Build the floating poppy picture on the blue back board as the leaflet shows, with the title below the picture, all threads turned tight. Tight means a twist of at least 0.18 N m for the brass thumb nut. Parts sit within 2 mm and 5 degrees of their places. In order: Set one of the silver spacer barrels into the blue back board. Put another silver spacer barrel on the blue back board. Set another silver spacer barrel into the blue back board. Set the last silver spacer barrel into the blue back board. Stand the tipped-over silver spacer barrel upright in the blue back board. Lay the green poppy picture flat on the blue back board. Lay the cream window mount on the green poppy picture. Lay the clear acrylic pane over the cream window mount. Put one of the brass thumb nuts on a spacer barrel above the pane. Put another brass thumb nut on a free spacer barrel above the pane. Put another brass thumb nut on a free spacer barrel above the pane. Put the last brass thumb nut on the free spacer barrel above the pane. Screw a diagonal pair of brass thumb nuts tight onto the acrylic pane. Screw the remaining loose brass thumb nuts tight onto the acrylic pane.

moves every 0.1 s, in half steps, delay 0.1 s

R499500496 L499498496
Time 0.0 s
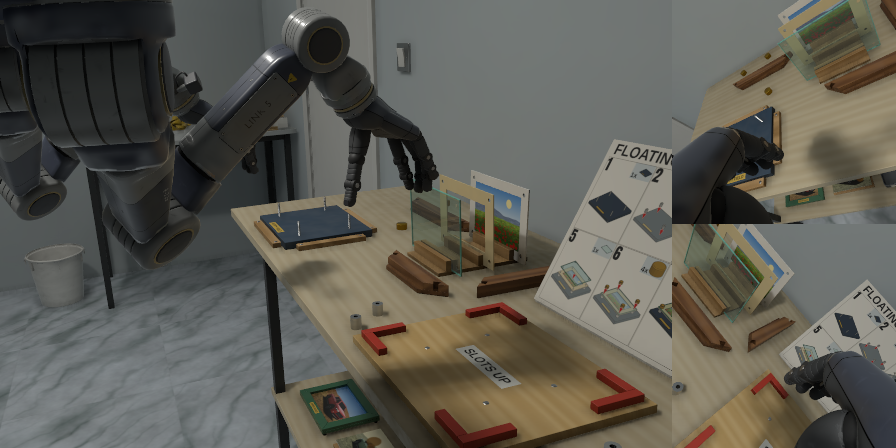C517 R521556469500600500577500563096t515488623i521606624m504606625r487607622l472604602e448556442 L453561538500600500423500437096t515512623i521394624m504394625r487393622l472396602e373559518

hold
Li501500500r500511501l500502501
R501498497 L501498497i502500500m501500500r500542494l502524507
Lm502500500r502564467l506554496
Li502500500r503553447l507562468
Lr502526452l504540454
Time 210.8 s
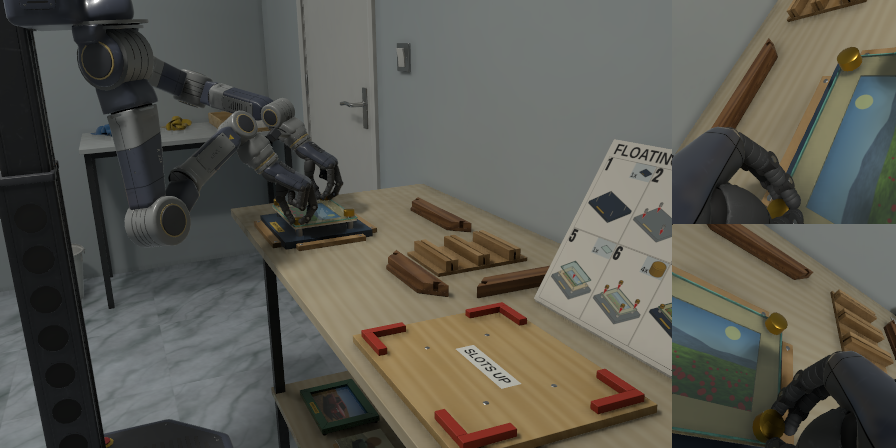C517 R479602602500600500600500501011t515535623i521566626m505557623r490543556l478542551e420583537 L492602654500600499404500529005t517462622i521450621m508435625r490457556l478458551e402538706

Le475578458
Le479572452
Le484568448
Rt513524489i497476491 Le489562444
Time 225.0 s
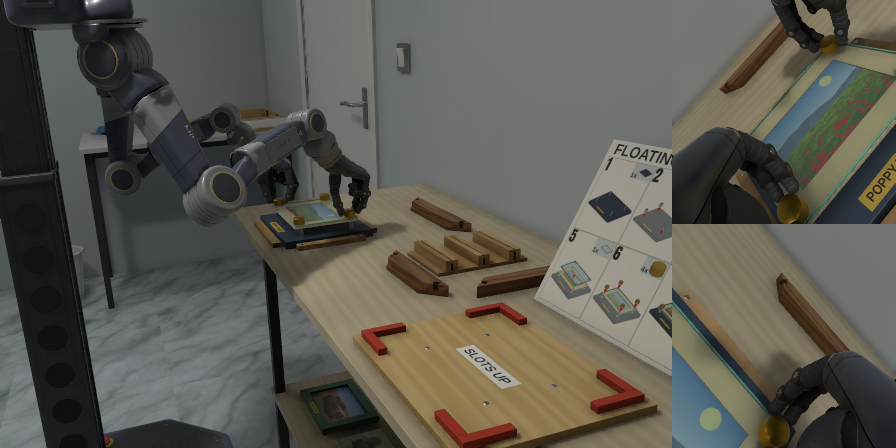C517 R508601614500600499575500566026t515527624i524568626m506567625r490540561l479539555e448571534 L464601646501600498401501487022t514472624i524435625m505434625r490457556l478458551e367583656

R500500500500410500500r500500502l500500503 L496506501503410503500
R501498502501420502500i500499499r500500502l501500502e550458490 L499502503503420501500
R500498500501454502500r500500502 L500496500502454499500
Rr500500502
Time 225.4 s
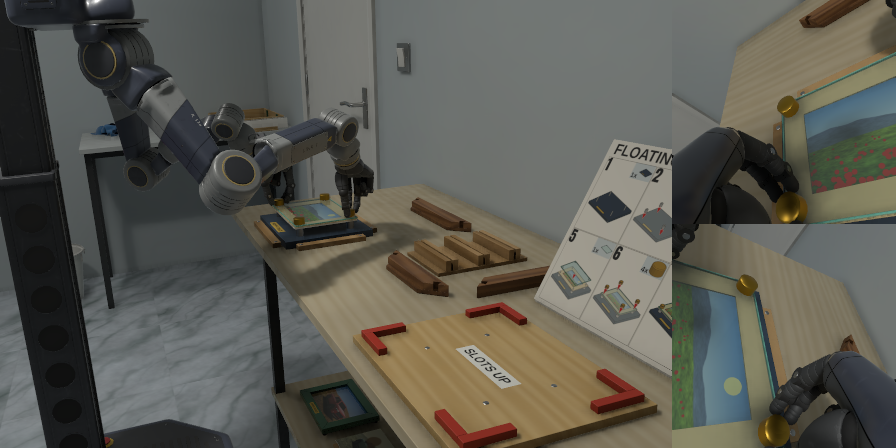C517 R509601614500600499524500597026t515527624i524567625m506568625r490540564l479539559e456564529 L464602646500600500426500433022t514472624i524435625m505434625r490457556l478458551e378582661

L496498500500498500500
Rr500501501
Lt501498500
Lt501499500
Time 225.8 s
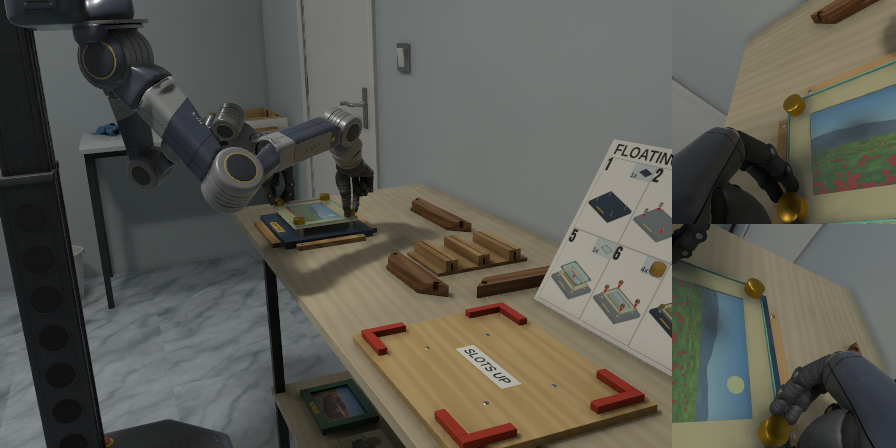C517 R509601614500600500521500598026t515527624i524567625m506568625r490540565l479539559e457563529 L464601646500600500428500431022t514471624i524435625m505434625r490457556l478458551e380581662

hold
R496500501
hold
Lt500499499
hold
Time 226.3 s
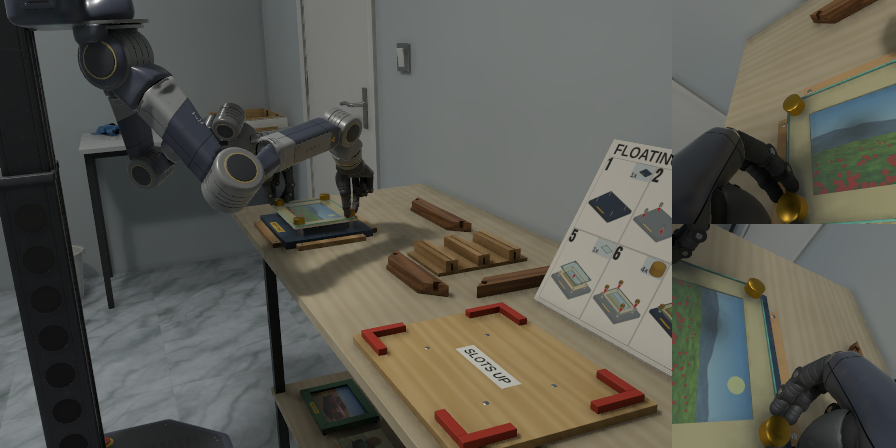C517 R509602614500600500522500598026t515527624i524567625m506568625r490540566l479539559e457563529 L464602646500600500427500431022t515471624i524435625m505434625r490457556l478458551e380581662

hold
R498500501500504500500t500502500m500498500 L498502501500504500500t501502501i500499500m501501500r500502505l500502504
R498502501502512499500t500505500i500496500m500495500 L498502501500512500500t500503501m501504500r500503510l501503509
R497502499502528499500m500495500 L497502499500530500500
R497500499500546500500t499500500m500495500 L496500500500548500500t500501500i500499500m500499500e453508477
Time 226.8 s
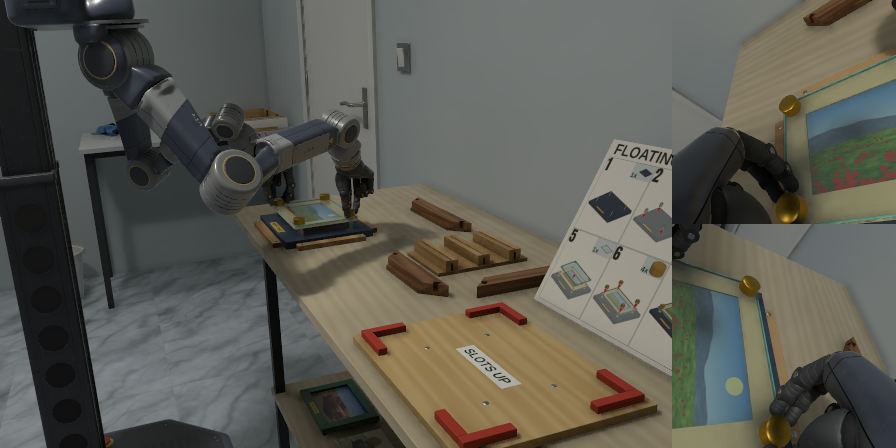C517 R509602614500600500528500596022t515529625i524566625m506565625r490540566l479539559e457564529 L464602646500600500423500437024t515473624i524434625m506435625r490460563l479461557e379582661

R496498500498566501500t500505499i499499500m500498499 L495500498498568501500t501491498i499503499m500503498r500500501l500499500
R496498500500582500500t502514496i499495498m500495497r500500498l500501498 L497500497497582499500t502482495i499508498m500507497r500500497l500500498
R497498499499594498500t504523492i498491497m499491495r500500497l500500497 L499498498499592498500t502476493i498511497m500511496l501500497e475500501
R498498501499600498500t504524491i499490496m499489495l501500497 L497498499501600497500t502480493r500500497l501499497
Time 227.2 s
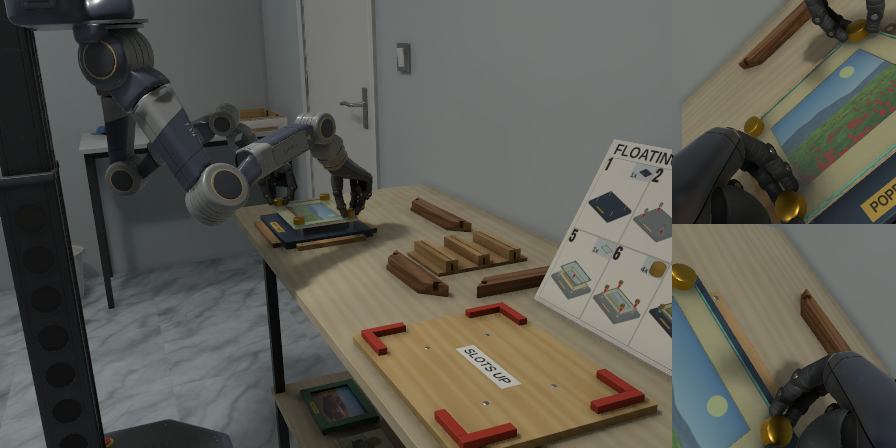C517 R508602614499600500573500568019t514531624i524565625m506564625r490540565l479539558e450570531 L464602646499600499401499485019t515469623i524435625m506436625r490460564l479461558e368584654

R497498503500604500500i498489497m499488496r500500497l501500497e504506561 L496500501500604500500t502479493i499510497m500510496r500500497l501499497
R497496503500608500500t504522492m500489496r500500497 L496500501498608501500r500500497
R499496503499610498500l500500498 L496498501498610501500r500500497l500500498
R499496503499610498500r500500497l500500498e535468591 L496498501498610501500r500500497l500500498
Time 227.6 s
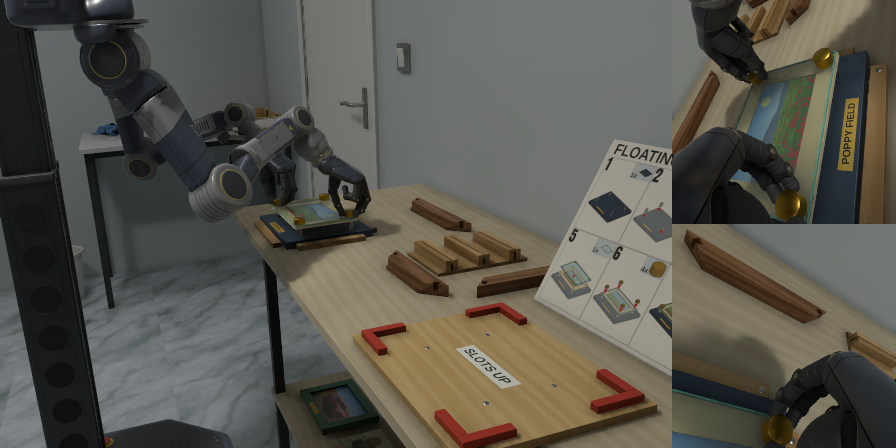C517 R508603614499600500600501495017t514531624i523564625m506563625r490540561l479539555e449572543 L464602646500600500420499561017t516468623i524435625m506436625r490460561l479460555e372578675

R499496503498610501500 L496498500500610500500
R501496502498610501500r500501497l500501498 L497498499500610500500i497511497m499511496r500499498l500499498
R498496501500598500500 L497496499498598501500
R498496501500580500500 L496496501498580501500
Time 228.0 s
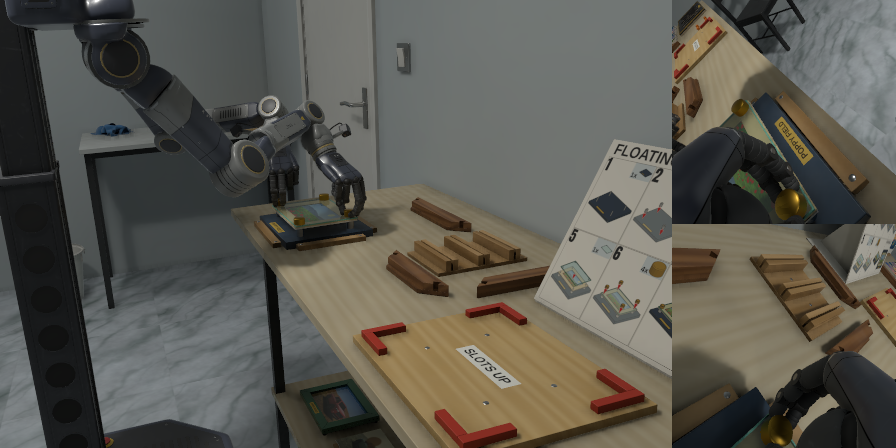C517 R508603614500600500565500424017t514531624i523563625m506562625r490540558l479540553e455565564 L464602647500600500490500599017t515467623i524435625m506436625r490460558l479460553e389564692

R498496501498554501500t505523492r499501499l500501499 L496496500500554500500t502482493i498512496m500512495r499499499l500499499
R498494501498524501500 L496496500501526502500
R497496499500506500500
R497496499t505523492r500501499l500501499 Lr500499499
